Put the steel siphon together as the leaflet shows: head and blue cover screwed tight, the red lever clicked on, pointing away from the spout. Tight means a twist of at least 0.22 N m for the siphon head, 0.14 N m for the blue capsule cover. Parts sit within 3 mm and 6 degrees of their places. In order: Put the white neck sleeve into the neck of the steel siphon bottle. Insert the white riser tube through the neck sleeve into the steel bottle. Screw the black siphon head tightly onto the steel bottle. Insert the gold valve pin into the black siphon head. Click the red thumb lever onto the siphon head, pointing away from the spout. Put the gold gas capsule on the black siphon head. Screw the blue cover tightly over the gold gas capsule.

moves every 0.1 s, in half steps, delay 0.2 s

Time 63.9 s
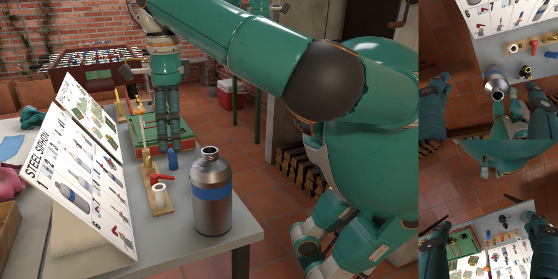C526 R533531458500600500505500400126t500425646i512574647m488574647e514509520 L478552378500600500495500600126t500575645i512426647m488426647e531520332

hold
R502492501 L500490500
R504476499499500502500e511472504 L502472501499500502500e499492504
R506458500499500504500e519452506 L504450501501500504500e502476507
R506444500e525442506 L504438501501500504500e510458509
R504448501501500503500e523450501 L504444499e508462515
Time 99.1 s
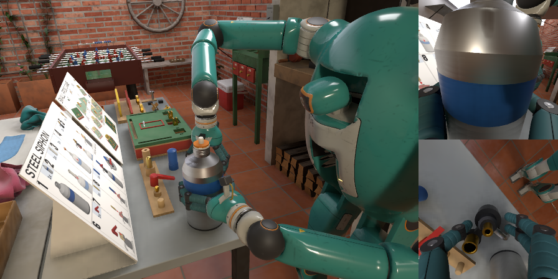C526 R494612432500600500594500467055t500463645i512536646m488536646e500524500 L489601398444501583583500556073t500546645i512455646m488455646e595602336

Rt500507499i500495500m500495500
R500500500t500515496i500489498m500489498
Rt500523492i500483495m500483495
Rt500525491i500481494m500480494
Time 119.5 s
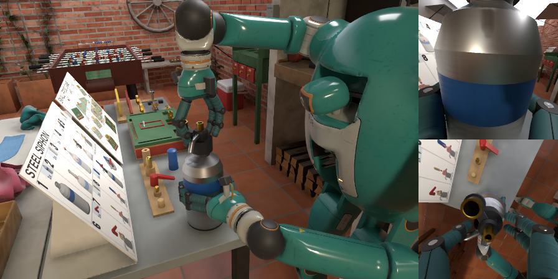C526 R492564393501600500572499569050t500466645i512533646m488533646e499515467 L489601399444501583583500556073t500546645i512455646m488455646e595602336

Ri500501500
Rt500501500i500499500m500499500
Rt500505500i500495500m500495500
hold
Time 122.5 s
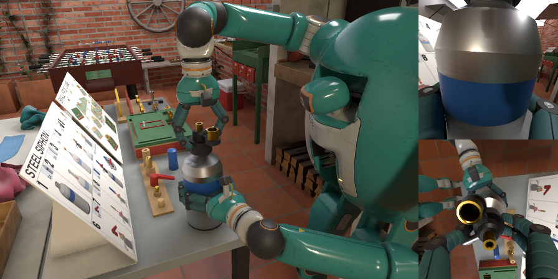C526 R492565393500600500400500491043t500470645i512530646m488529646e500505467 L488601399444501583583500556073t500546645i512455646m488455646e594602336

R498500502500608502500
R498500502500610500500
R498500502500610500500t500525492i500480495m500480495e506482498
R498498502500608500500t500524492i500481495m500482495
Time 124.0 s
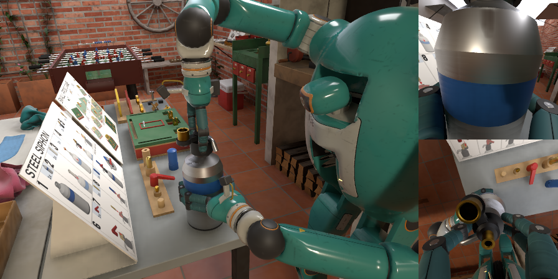C526 R492565393501600500483500599048t500466645i512531647m488531647e502500467 L489601399444501583583500556074t500546645i512455646m488455646e595602336

hold
hold
hold
Rm500501500
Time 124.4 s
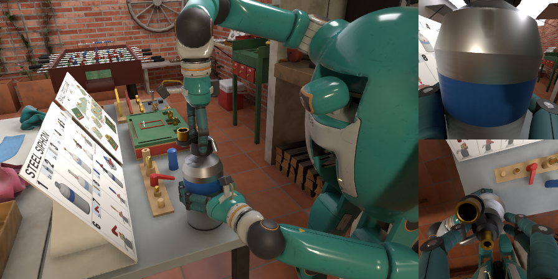C526 R492566393501600500483500599056t500462645i512536647m488536647e502500467 L489601399444501583583500556074t500546645i512455646m488455646e595602336

R500482498
R500456498
R500434498
R500426500
R500444500502474500500
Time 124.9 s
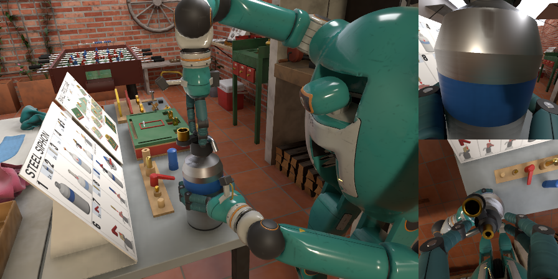C526 R492557393501600500483500599056t500462645i512536647m488536647e503496467 L489601399444501583583500556074t500546645i512455646m488455646e595602336

R500476500502432500500e502494498
R500498498502406500500e498506500
R500500500500398500500
R500500500500396500500
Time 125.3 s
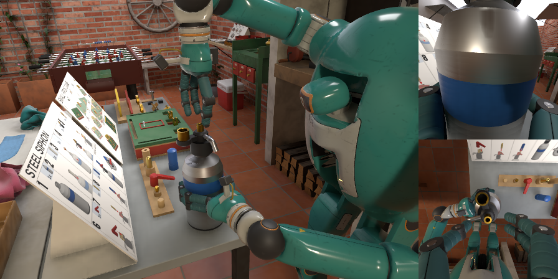C526 R492550393500600501444500583056t500462645i512536647m488536647e504494467 L489601399444501583583500556074t500546645i512455646m488455646e595602336

R500502500502396498500
R500502500502394498500
R500500500500396500500e496510500
R500500500500398500500
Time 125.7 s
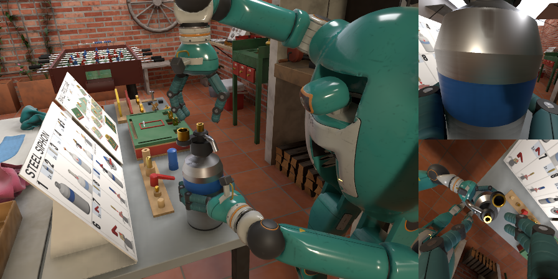C526 R492550393501600500402501519056t500462645i512536647m488536647e502499467 L489601399444501583583500556074t500546645i512455646m488455646e595602336

R498500500502396500500
R498500500502396498500
R500500500500396498500
R500500500500396500500e498508500
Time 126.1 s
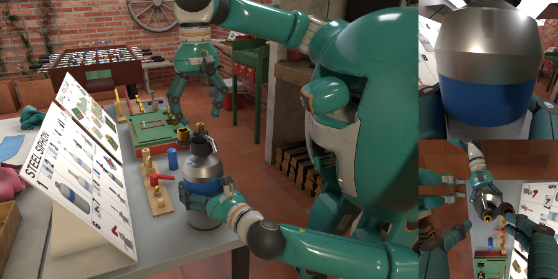C526 R492550393500600501417501444056t500462645i512536647m488536647e501502467 L489601399444501583583500556074t500546645i512455646m488455646e595602336

R500502500502396500500
R500500498502396500500
R500502498500398498500
R498500500500396500500e498508500
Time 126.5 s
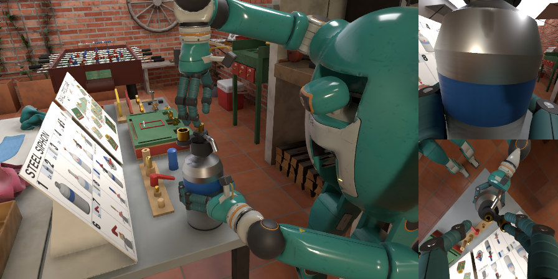C526 R492550393500600501480501402056t500462645i512536647m488536647e501504466 L489601399444501583583500556074t500546645i512455646m488455646e595602336

R498502500502396500500
R500500500502396500500
R500500500500396498500
R500500500500398500500
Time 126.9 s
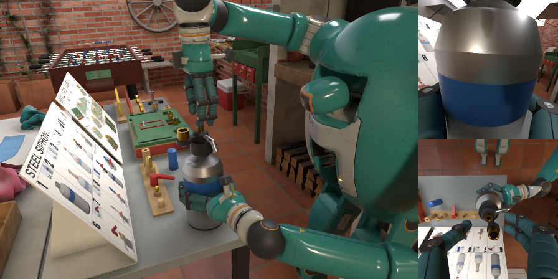C526 R492550393500600500555500416056t500462645i512536647m488536647e500507466 L489601399444501583583500556074t500546645i512455646m488455646e595602336

R500502498502398500500e500504498
R500500498502396500500
R498498500500396500500
R500500500500396498500e500496502
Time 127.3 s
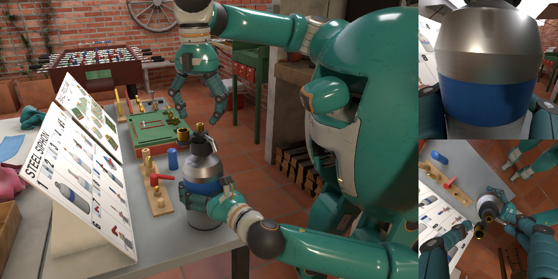C526 R492550393500600500598500479056t500462645i512536647m488536647e500508465 L489601399444501583583500556074t500546645i512455646m488455646e595602336

R500500500502396500500e502484502
R500500500502398500500
R500502500500396500500
R498500498500396498500e500506500
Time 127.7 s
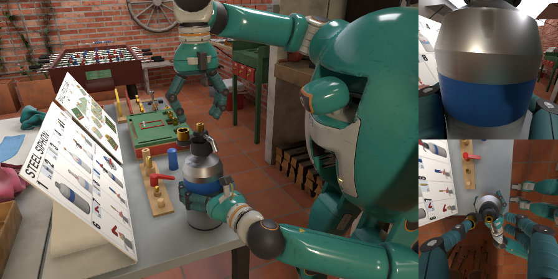C526 R492550393500600501584500554056t500462645i512536647m488536647e500507466 L489601399444501583583500556074t500546645i512455646m488455646e595602336

R500500500502396500500
R500506500500422500500
R500522500500466500500
R500540500
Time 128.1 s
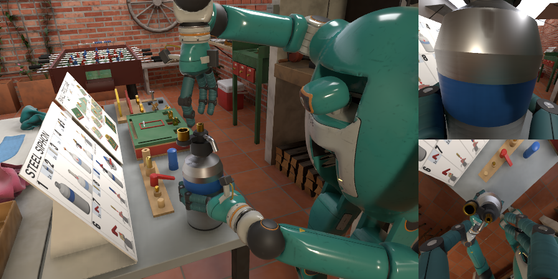C526 R492550393500600500529500596056t500462645i512536647m488536647e500509465 L489601399444501583583500556074t500546645i512455646m488455646e595602336

R500558500t500501500i500499500m500499500
R500560500t500503500i500498500m500498500
R500550500t500506499i500495499m500495499
R498534500t500502500i500498500m500498500
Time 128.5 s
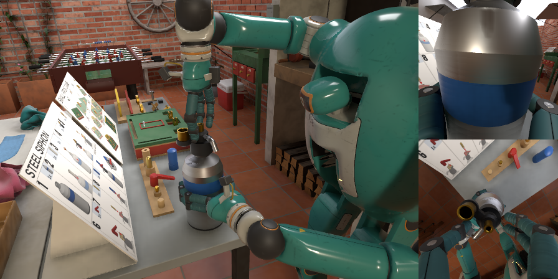C526 R492561393500600500526500597055t500463645i512535647m488536647e499515466 L489601399444501583583500556074t500546645i512455646m488455646e595602336

Ri500501500m500501500
R500502500t500498500
R500500500m500501500
Rt500501500i500499500m500499500
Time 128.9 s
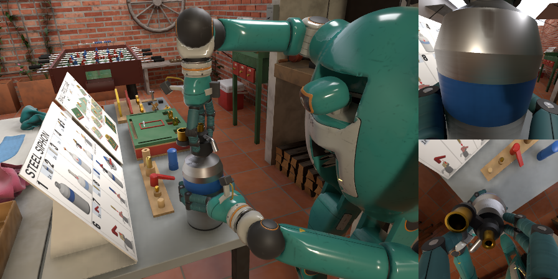C526 R492565393500600500526500597053t500464645i512535646m488535646e499518467 L489601399444501583583500556074t500546645i512455646m488455646e595602336

Rt500505500i500495500m500495500
hold
Rt500505500i500495500m500495500
Rt500503500i500498500m500499500
Rt500513497i500491498m500491498
Rt500522493i500484496m500484496
R500500500500528500500t500526491i500481495m500480495e500492500
R500500500500572500500t500526491i500481495m500481495
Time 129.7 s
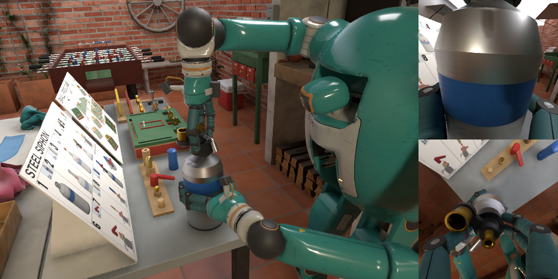C526 R492565393500600500526500597044t500469645i512530646m488530646e499518467 L489601399444501583583500556074t500546645i512455646m488455646e595602336

R500500500500598500500t500527490i500479494m500479494
R500500500498606500500e500492502
R500500500498608500500
R500500500500608502500
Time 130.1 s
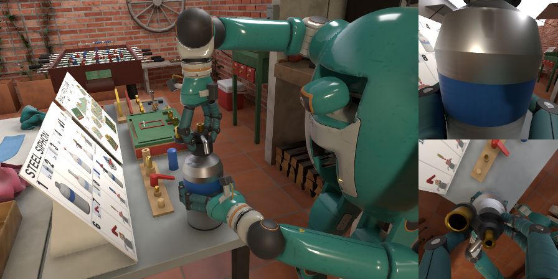C526 R492566393500600501572499569042t500470645i512529646m488530646e499516467 L489601399444501583583500556073t500546645i512455646m488455646e595602336

R500500500500610502500
R500500500498608502500e502492502
R498500500498608500500
R498500500498608500500
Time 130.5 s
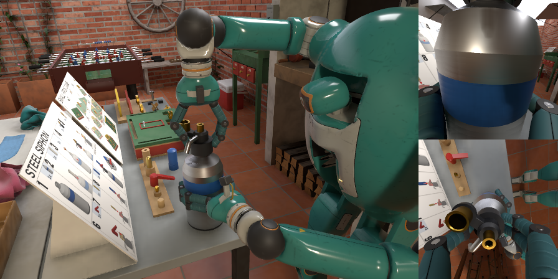C526 R492566393500600501600500495042t500470645i512529646m488530646e499516467 L489601399444501583583500556074t500546645i512455646m488455646e595602336

R500500500500608502500e500490500
R498500500500608502500
R498500500500608502500
R498500500500608502500e502490500
